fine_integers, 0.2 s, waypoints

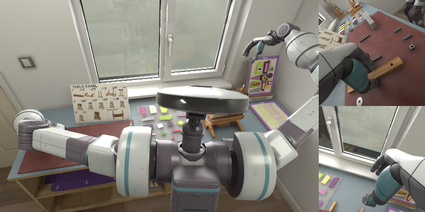R 847 -463 535, -5 33 -94, 99 16 0, 76, tips 21 10 153, 30 106 155, 6 106 154. L 522 795 27, 0 0 -100, -21 98 0, 21, tips 22 -39 152, 33 -81 154, 9 -81 153. Base. Camera -313 112 1112, 75 0 -67, 2 -100 2
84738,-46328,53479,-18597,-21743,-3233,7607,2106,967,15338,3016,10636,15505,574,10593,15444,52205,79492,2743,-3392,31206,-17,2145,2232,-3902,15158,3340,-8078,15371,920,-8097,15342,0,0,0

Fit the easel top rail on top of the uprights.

84757,-46299,53476,-18597,-21743,-3229,7596,2094,1003,15337,3012,10656,15505,577,10613,15448,52204,79493,3043,-3387,31208,-5,645,2337,-5020,14848,3289,-7448,15249,818,-7450,15203,-3,-15,-1
